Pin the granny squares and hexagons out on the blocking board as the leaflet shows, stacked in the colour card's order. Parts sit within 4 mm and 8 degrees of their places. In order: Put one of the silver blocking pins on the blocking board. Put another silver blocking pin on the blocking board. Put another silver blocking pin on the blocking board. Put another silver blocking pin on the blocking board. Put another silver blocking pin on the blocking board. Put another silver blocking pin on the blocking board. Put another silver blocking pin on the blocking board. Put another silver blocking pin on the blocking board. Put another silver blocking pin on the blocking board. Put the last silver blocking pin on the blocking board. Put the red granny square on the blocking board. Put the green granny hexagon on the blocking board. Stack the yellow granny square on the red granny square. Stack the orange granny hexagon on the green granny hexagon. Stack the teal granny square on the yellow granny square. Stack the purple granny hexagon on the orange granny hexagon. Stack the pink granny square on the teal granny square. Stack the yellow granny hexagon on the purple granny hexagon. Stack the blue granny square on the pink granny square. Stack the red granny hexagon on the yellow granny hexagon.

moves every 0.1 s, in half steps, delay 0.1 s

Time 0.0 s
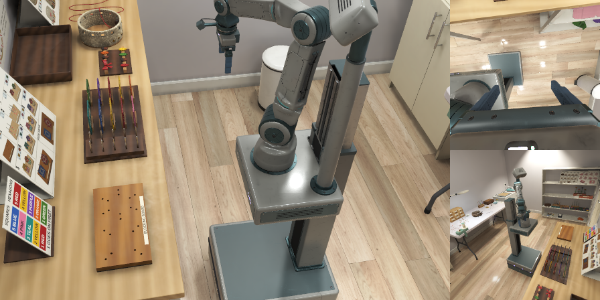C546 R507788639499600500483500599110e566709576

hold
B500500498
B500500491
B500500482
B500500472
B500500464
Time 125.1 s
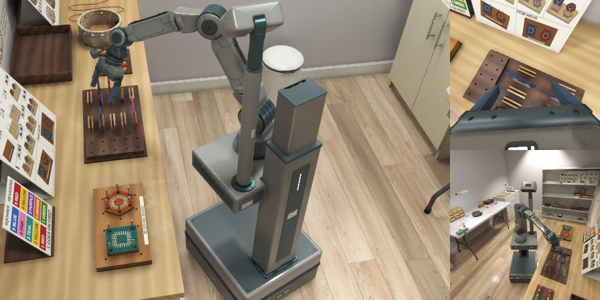C546 R391830644462586466439504579110e495752644

R466500621456548478500
R469522611460544480500
R473546593466538485500
R484558558478524491500
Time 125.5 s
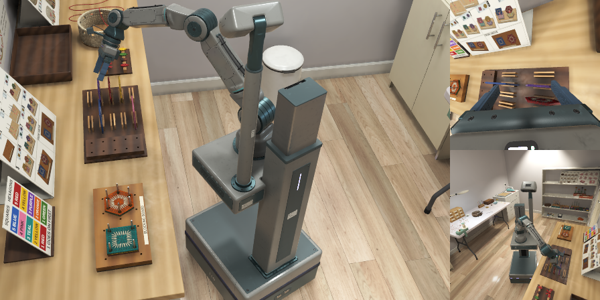C546 R384831670461578452472540587110e484766661

R494552522492510496500
R498530504
R500510500500500500500
hold
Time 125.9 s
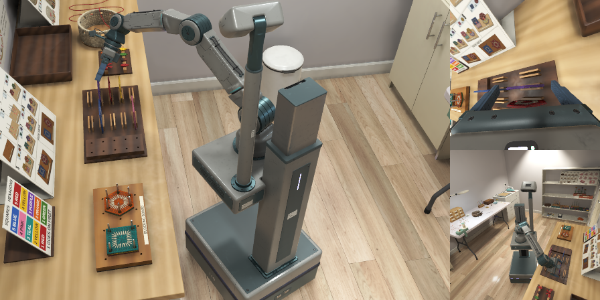C546 R382842678459575448484550585110e480775668

hold
R501510492
R502520483501500502500
R504530479
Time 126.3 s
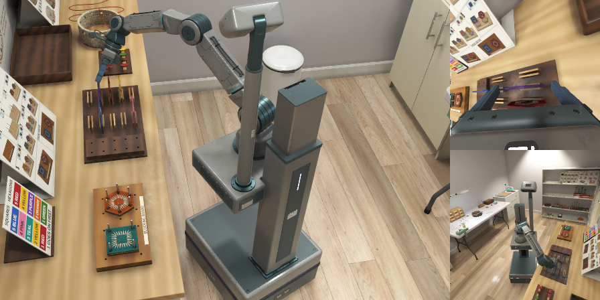C546 R382843677459575448484550585110e480775668

R504536479
R504532482
R503522488
R502510493
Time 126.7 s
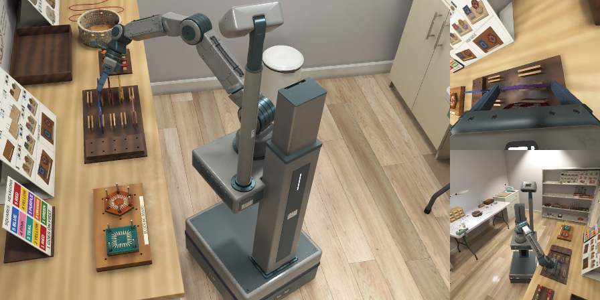C546 R383850673458575449484550585110e481774667

R500506497500500500460
R500502497500500500460
R500500500500500500460
R501500502500500500490
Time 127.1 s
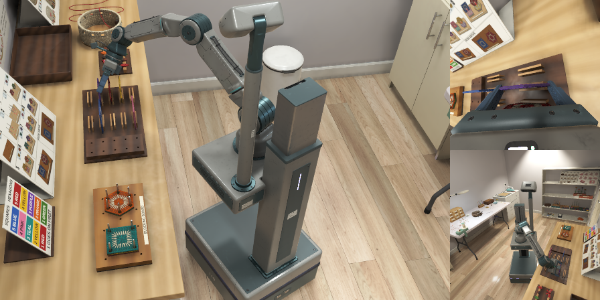C546 R383851672458575448484550585095e480774667

R500496500500500500490
R500476500500500500490
R500448500
R502414496
R505394484
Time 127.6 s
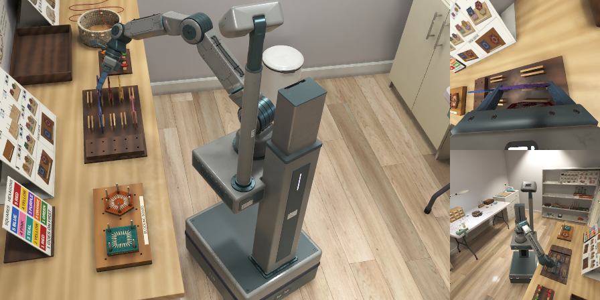C546 R383846672458575448484550585095e482772666

R512400453500500497500
R521422421497504492500e528442441
R527460394491512479500
R532492380488518464500
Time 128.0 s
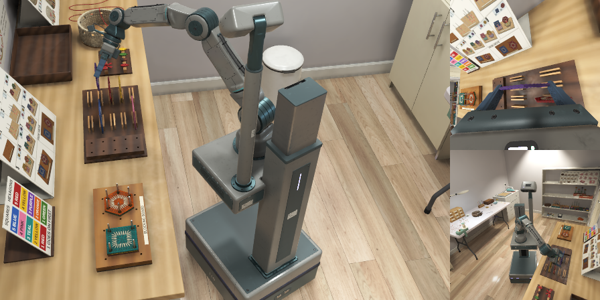C546 R385825663459576449486551585095e487762657

R531512376485522456500
R533514375482524453500
R533516375484524452500
R531516376484524452500
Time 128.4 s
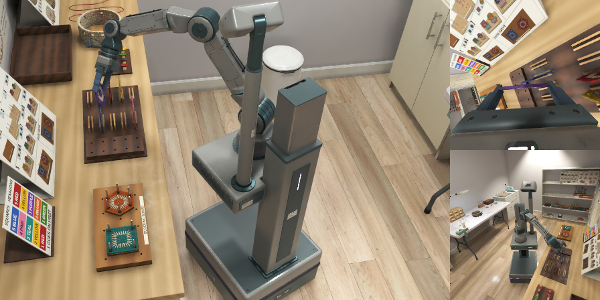C546 R392826636474580445516560579095e489755644

R533516375484524452500
R534516376484524452500
R534516376482526453500
R533518375482526453500
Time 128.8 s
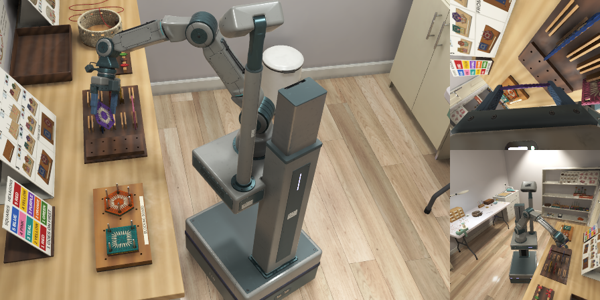C546 R399829608493579439551556565095e486754635

R533516375482526453500
R533516375484524452500
R534516376484524452500
R534516376482526453500
